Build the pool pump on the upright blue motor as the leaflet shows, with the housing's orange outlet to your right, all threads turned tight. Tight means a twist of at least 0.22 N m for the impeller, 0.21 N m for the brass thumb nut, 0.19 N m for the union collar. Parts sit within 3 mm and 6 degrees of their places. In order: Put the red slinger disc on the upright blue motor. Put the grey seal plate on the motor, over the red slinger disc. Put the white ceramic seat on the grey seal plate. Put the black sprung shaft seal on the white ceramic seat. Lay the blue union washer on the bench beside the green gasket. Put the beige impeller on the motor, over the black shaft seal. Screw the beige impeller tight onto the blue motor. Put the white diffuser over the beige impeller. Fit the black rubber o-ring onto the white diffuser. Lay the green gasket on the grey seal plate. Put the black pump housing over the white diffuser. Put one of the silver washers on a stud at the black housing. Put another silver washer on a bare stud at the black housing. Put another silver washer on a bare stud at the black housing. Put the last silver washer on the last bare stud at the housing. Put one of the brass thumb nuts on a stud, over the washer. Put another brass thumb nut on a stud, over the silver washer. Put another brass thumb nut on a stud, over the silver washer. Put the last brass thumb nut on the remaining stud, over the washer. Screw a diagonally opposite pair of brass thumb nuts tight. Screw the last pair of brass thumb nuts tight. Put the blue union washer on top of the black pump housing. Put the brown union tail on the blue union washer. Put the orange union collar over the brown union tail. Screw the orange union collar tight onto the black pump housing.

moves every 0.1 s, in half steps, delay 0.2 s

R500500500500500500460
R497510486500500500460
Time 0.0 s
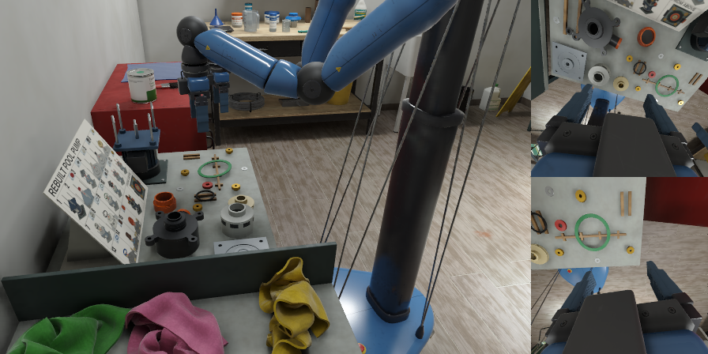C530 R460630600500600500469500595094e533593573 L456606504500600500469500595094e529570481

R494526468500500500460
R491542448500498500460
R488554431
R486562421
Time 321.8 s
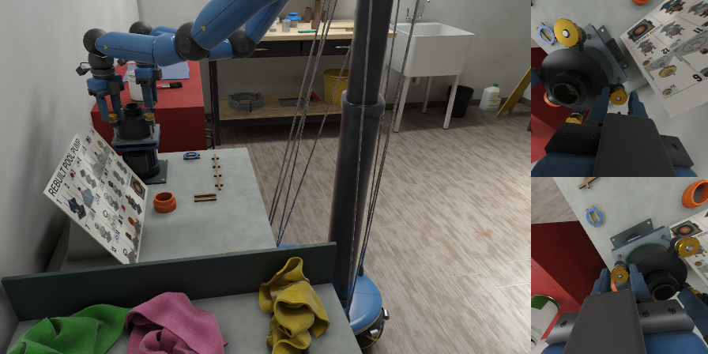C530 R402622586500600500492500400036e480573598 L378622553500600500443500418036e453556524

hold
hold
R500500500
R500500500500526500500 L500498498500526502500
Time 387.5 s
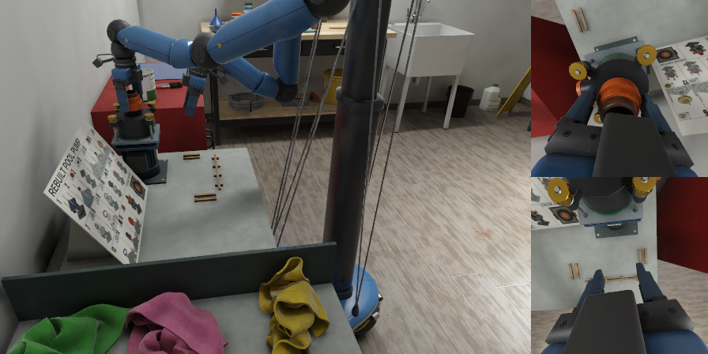C530 R434627580469595492474499597058e518613602 L390618569500600500476500403078e461564532

L500498498500424500500
L500498498500396500500
L500500498500386500500
L500500500500384500500
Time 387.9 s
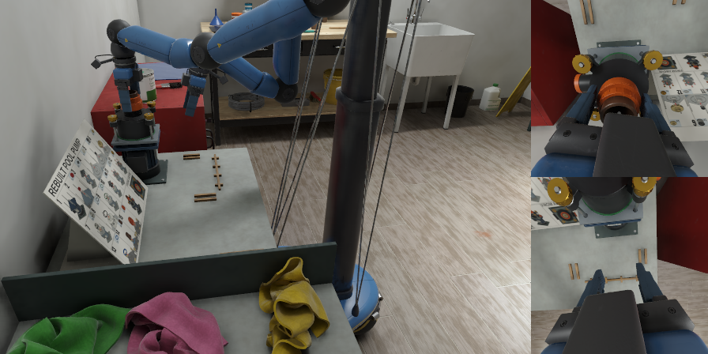C530 R434627580469595492474499597058e518613602 L390618569500600500514500401077e461564532

L500500500500384500500
L500498500500384502500
L500498500500382502500
L502500500500382500500
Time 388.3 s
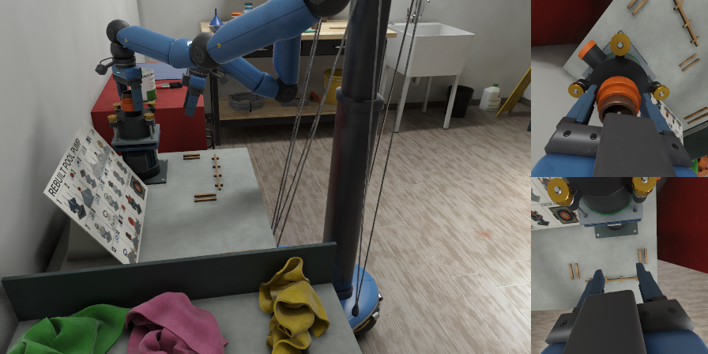C530 R434627580469595492474499597058e518613602 L390618569500600500585500448077e461565532

L500500500500384500500
L500500500500384500500
L500500500500384500500
L500500500500384500500
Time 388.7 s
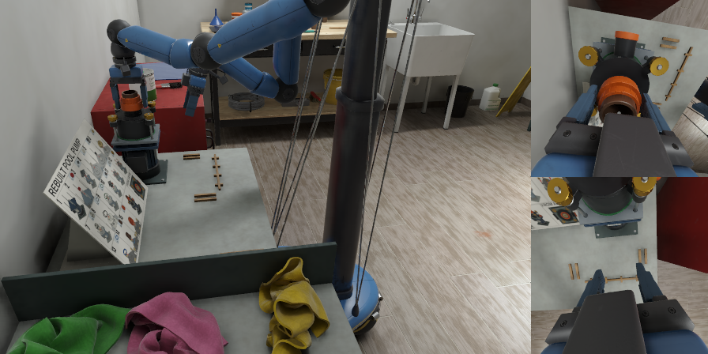C530 R434627580469595492474499597058e518613602 L390618569499600499594501534077e461564532

L500498500500382500500
L502498500502382502500
L502500498502384502500
L500500498500384500500
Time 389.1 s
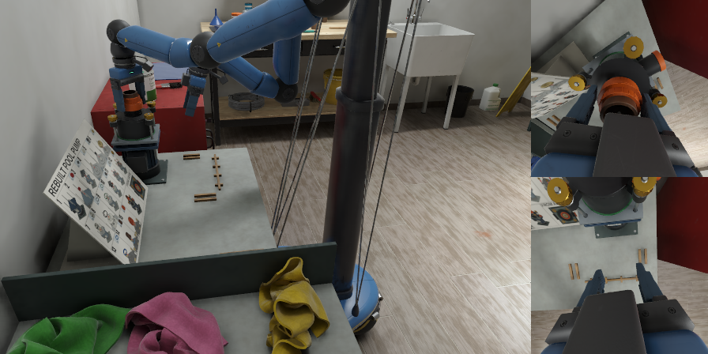C530 R434627580469595492474499597058e518613602 L390618569499600500522501598077e461564532

L500500500500384500500
L500500502500384500500
L500500500500382500500
L500498500500382502500
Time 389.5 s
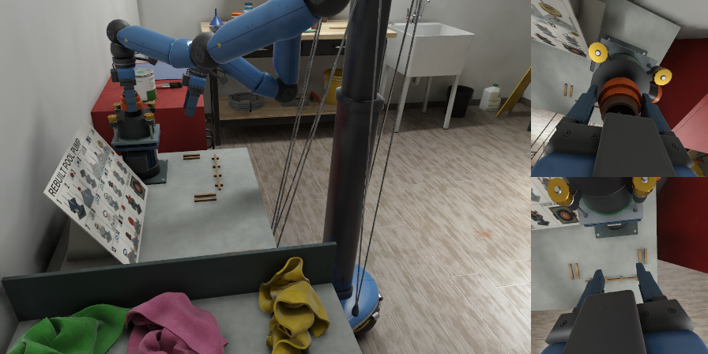C530 R434627580469595492474499597058e518613602 L390618569500600499447500585077e461564532

L502498500500384502500
L502500500502384500500
L500500500502384500500
L500500500500384502500
